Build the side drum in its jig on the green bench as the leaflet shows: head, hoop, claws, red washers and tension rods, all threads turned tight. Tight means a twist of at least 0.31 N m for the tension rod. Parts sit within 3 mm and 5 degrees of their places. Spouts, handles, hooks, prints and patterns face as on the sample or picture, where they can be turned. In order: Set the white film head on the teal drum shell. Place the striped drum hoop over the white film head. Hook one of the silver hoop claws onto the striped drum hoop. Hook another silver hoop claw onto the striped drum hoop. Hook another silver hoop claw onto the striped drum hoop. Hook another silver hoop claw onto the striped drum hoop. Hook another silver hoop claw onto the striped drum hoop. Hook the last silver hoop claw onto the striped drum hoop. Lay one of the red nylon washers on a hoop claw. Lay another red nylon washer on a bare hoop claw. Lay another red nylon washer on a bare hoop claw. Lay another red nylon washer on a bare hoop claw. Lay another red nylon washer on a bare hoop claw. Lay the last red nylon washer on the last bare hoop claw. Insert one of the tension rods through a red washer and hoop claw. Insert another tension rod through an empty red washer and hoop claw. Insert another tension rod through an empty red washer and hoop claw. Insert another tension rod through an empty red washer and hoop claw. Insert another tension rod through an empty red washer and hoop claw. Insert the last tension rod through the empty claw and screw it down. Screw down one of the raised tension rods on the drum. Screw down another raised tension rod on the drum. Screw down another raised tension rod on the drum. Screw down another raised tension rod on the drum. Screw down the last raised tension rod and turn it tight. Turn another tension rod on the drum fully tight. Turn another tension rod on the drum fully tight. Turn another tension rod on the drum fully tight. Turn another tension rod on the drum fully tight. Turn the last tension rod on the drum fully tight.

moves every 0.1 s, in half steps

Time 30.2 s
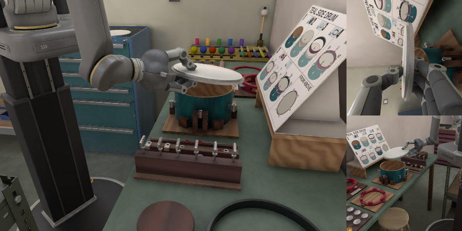C528 R511560437579522557482598487000t500488675i530507676m500507676r470507677e442448403

R523500580500474500500
R521500575500476500500
R517500562500480500500
R513500546500484500500
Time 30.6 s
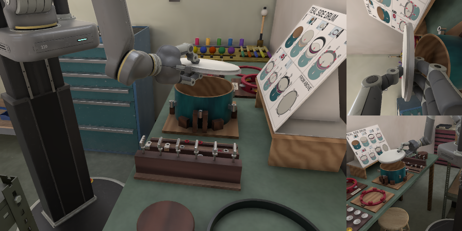C528 R515561454567522571485598484000t500488675i530507676m500507676r470507677e448449409

R509500531500490500500
R505500518500494500500
R500498509
R501498503
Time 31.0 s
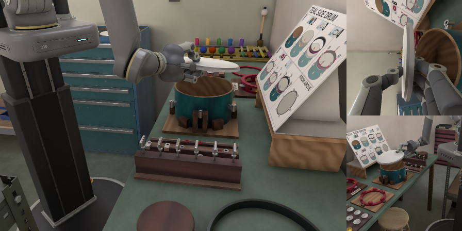C528 R517560459563522574486597483000t500488675i530507676m500507676r470507677e450449411

hold
hold
R498504499
R498508499
R501512498499500502500
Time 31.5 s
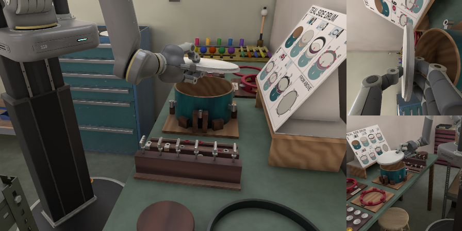C528 R517561459563522574486597483000t500488675i530507676m500507676r470507677e451450410

R501516498496500503500
R500522500494500504500
R498524499493500505500
R498524499492500507500
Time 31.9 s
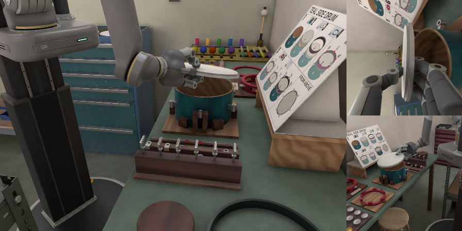C528 R517566459562526574483596480000t500488675i530507676m500507676r470507677e453451411

R499522497488500510500t500519491i500493498m500490496r500491496
R497516496486500511500t500507497i500497499m500497499r500497499
R496510498488500510500t500499500i500501500m500501500r500501500
R498506499491502509500t500498500i500502500m500502500r500502500
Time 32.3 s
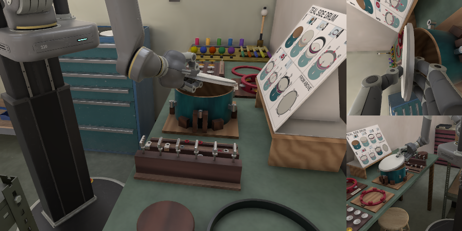C528 R516570458560538571475592471000t500487675i530508677m500508677r470508677e454448416

R500502500492500507500t500497500i500503500m500503500r500503500
R502496501493500505500t500497500i500504500m500504500r500504500
R501494503494500504500t500487500i500513501m500514501r500514501
R503494504496500503500t500488500i500513501m500514501r500514501
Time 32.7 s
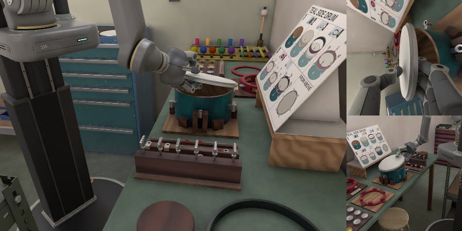C528 R516570458558544568471590466009t500482675i530515677m500514677r470514677e453444421

R504494502496500503500i500510501
R502494501496500505500i500505500r500505500
R501494503496500505500t500496500i500504500m500504500r500504500
R497496501496500503500t500496500i500504500m500504500r500504500
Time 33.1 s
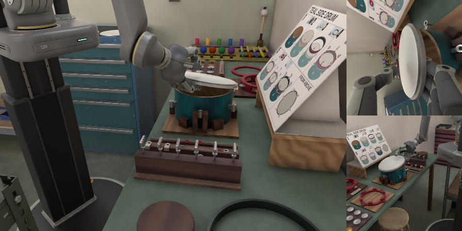C528 R517569459557548567469588463030t500472675i530525678m500525678r470525678e453441424

R494498495496500503500
R489498486
R485500481
R482504478
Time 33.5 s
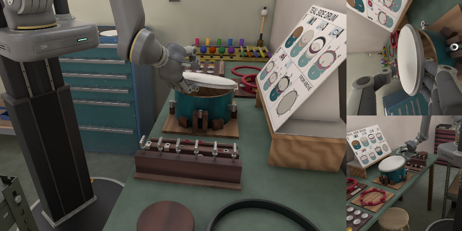C528 R515569456556550566468587462036t500470675i530528678m500528678r470529678e451440424

R482508478
R481510480
R481510480497500501500
R485510481496500503500
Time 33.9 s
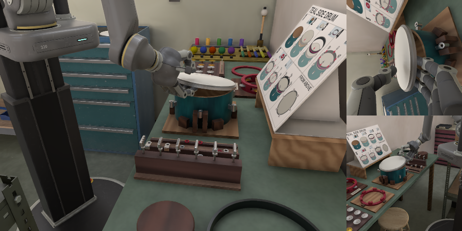C528 R511571452556550566468587462036t500469675i530528678m500528678r470529678e450441420

R487512485
R490514488496500503500
R494516490496500505500
R495520496496500505500
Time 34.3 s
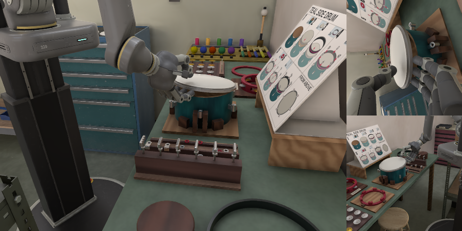C528 R508574449555553564466585459036t500469675i530528678m500529678r470529678e450442420

R498522499496500505500
R500524500496500503500
R500524500496500503500
R498524499
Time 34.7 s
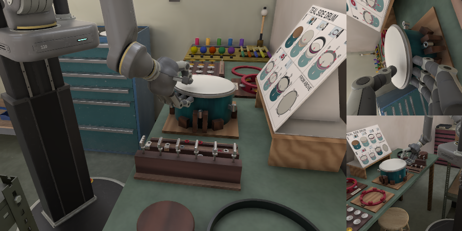C528 R508580449554556563463583457036t500469675i530528678m500529678r470529678e453445419

R497520496497500501500
R493516492
R486510487
R486504484
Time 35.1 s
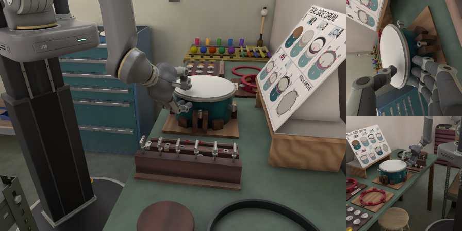C528 R507583447553557562463582456036t500469675i530528678m500529678r470529678e454447417

R486500482
R489500486
R493500492
hold
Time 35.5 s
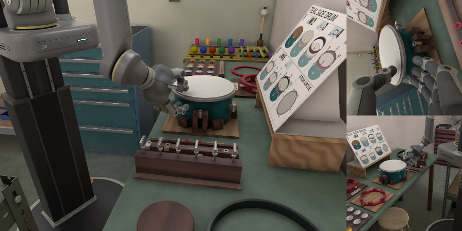C528 R504584444553557562463582456036t500469675i530528678m500529678r470529678e453447415

hold
hold
R499488497
R498474495
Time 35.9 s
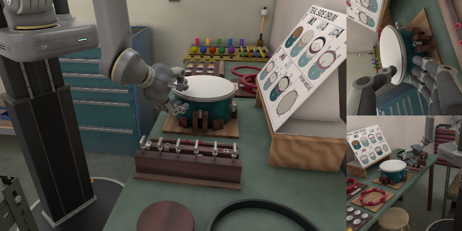C528 R504582443553557562463582456036t500469675i530528678m500529678r470529678e452446416

R496458489499504502500
R496448480497508505500t500503500i500496500m500496500r500496500
R500450460494516508500i500498500m500498500r500498500
R507460441489528513500t500512496i500493498m500494498r500494498
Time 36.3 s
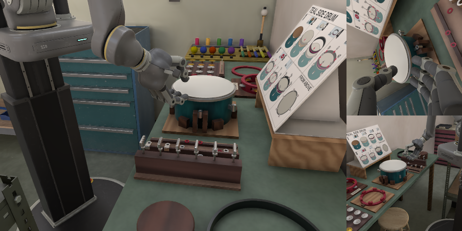C528 R504572436556562554455578457031t500472675i530526678m500526678r470526678e446436422

R512480421485540517500t500502500i500498500m500498500r500499500
R518498409484548523500t500509498i500494499m500494499r500494499
R520506401484552528500t500497502i500501501m500500501r500500501
R523508398486554529500
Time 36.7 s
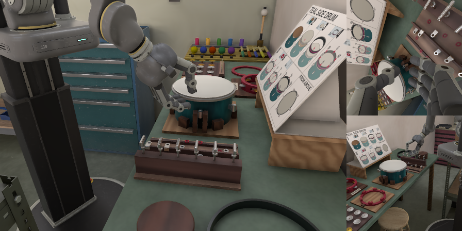C528 R508571415558577525428563471023t500477675i530522678m500523678r470523677e442429431

R523508404489550528500r500502501
R520510414491546527500e525506535
R520510418494544526500m500501500e538516541
R521510421497542525500e559530553
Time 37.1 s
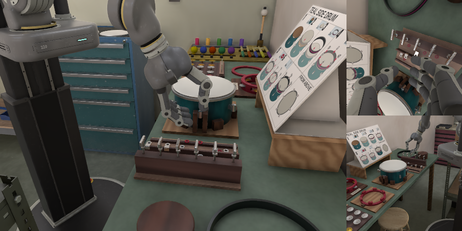C528 R512573396546589504411546497027t500474676i530524678m500524678r470524678e447430439

R521508421497540523500e578548567
R523510418499542524500e587568567
R524514414502544528500e585584549
R523520411505544527500e578598518
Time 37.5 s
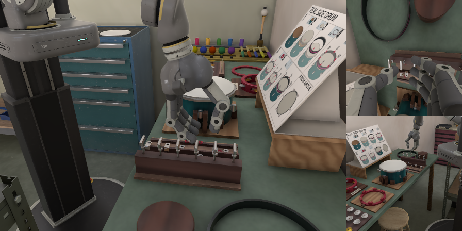C528 R516576377527596494408528527027t500474676i530524678m500524678r470524678e465444451

R521534408507546526500e571610488
R520548410508546524500e557612457
R519564416510542520500
R516574426509536518500
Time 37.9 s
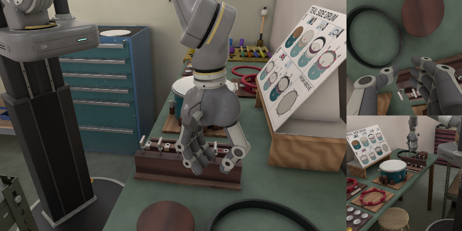C528 R520585360509599495417510555027t500474676i530524678m500524678r470524678e478469442

R513572442507528512500
R511562459505520507500
R507542472505514504500
R503524484502508501500
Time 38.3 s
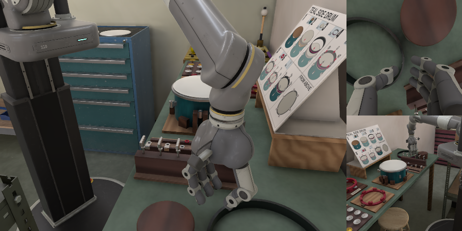C528 R522599350500600500427500569027t500474676i530524678m500524678r470524678e480489429

hold
R500500500
hold
hold
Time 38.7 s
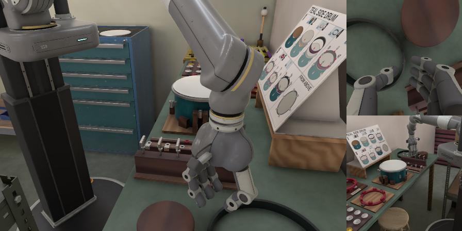C528 R522600349500600500428500570027t500474676i530524678m500524678r470524678e479490428

R500504500
R500510500
R501518498
R501526498
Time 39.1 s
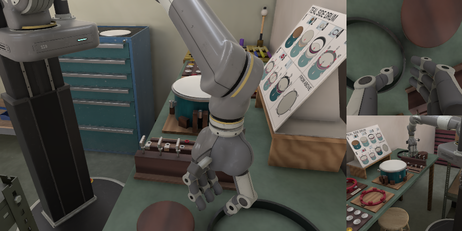C528 R522603349500600500428500570027t500474676i530524678m500524678r470524678e479492428

R500530500
R500532500
R500530500
R500524500
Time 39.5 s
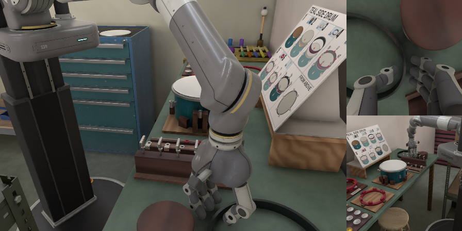C528 R522609349500600500428500569027t500474676i530524678m500524678r470524678e479497426

R500514500
R500508500t500504500i500495500m500496500r500496500
Rm500495500r500495500
Rt500505500i500495500r500495500
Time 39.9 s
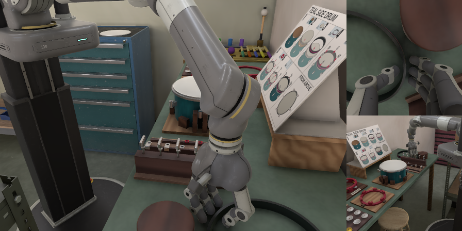C528 R523612349500600500428500570022t500476676i530521678m500522678r470521678e479498426

Rt500505500i500494500m500495500r500495500
Rt500505500i500495500m500495500r500495500
Rt500505500i500494500m500495500r500495500
Rt500504500i500494500m500495500r500495500
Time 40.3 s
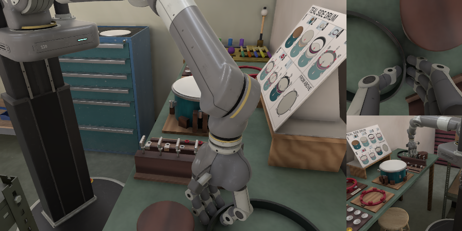C528 R523612349500600500428501570010t500482676i530514678m500516678r470515678e479498426

Rt500504500i500494500m500495500r500495500
Rt500504500i500494500m500495500r500495500
Rt500504500m500495500r500495500
Rt500502500m500499500r500495500
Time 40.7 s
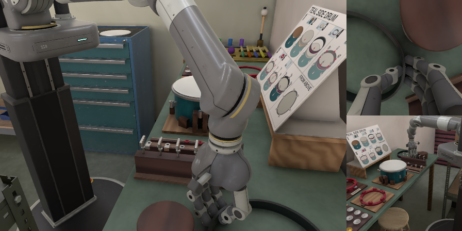C528 R523611349500600500428501570003t500485676i530509679m500511679r470509678e479498426

Rt500509496i500494497m500495498r500496498
Rt500520490i500489495m500489495r500491495
Rt500527484i500485492m500485492r500488493
Rt500526486i500486493m500485493r500488494
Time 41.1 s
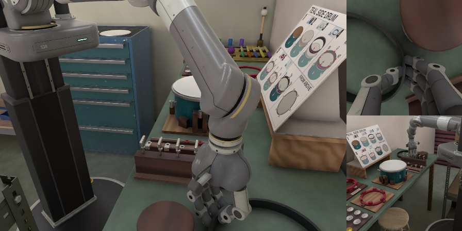C528 R523612349500600500428500570000t500487675i530507677m500510677r470507677e479498426

Rt500526486i500485493m500485493r500487494
R501494498
R500488500
R499476502500500500500
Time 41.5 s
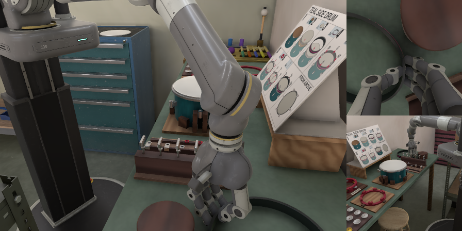C528 R523610349500600500428500570000t500488675i530507677m500510677r470507677e479497426

R498462504
R499440506500496500500
R500422513500492500500
R498410521500490500500
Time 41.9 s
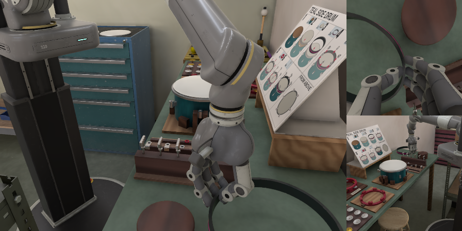C528 R522595351500600500425501567000t500488675i530507677m500510677r470507677e480488430

R497402525500486500500
R497398530502484501500
R496400536502482501500
R496402540499478502500
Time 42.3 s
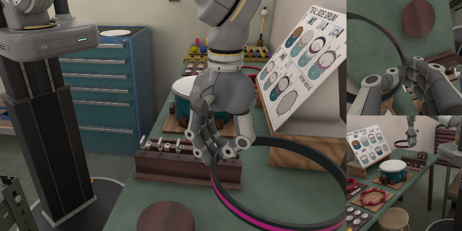C528 R522576357501600500419501558000t500488675i530507677m500510677r470507677e477470438

R494402544499476502500
R495402547502474501500e478434545
R494404548502472501500e474436543
R493410555501470503500e465432543
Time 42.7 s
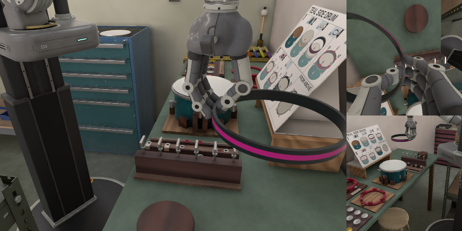C528 R520552369501600500408501538000t500488675i530507677m500510677r470507677e472455448

R493416564501466503500e460432545
R493436574500460500500
R491464582500456500500
R492496590501452503500
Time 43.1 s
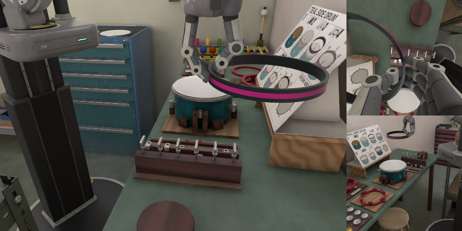C528 R518541386501600499400501508000t500488675i530507677m500510677r470507677e463440459

R493520592501450503500
R490538593502450501500
R488546592500450500500
R488550592500450500500
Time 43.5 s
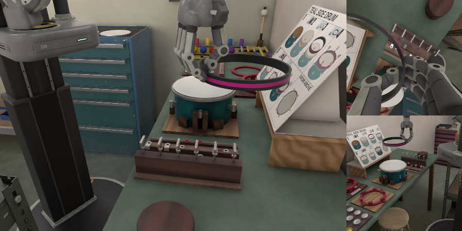C528 R516550406500600499405500469000t500488675i530507677m500510677r470507677e456433468

R490550593500452500500
R491552591500452500500
R491550591502450501500
R489550590502450501500
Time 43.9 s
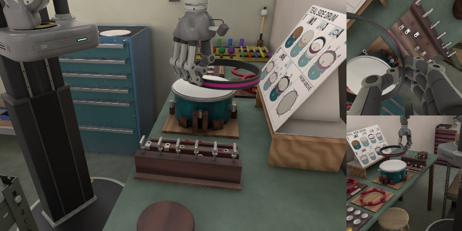C528 R514561427500600500424499435000t500488675i530507677m500510677r470507677e453431474

R490552589501452498500i500486494m500484493r500488495
R491546578501460498500
R492534561500468500500
R495522542502478501500
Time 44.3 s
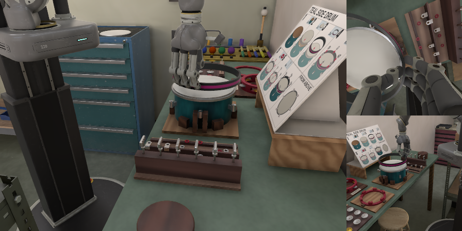C528 R512571443500600499446499416000t500488675i530506678m500510677r470508677e452431478

R497514525503486499500
R497506510
hold
hold
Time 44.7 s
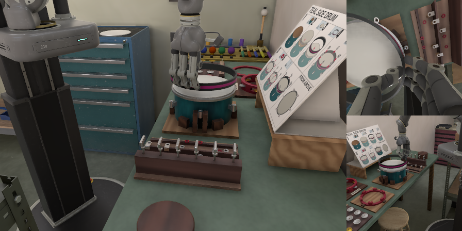C528 R512572445500600500450500414000t500488675i530506678m500510677r470508677e452431479

R501502498
R502506496
R503510495
R503512495
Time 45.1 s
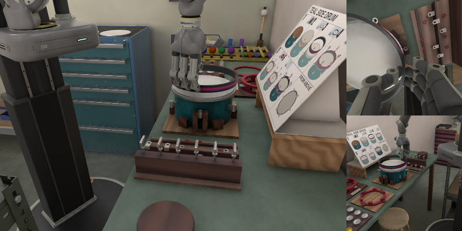C528 R512574444500600500449500414000t500488675i530506678m500510677r470508677e453432478

R502514496
R501514498
R500512500
R498510499
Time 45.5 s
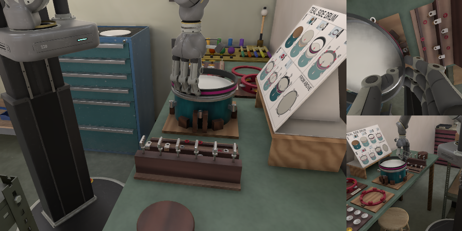C528 R512577444500600500449500414000t500488675i530506678m500510677r470508677e455434478

R498510499
R500510500
R502506501
R501502503t500520490i500490495m500488495r500491496
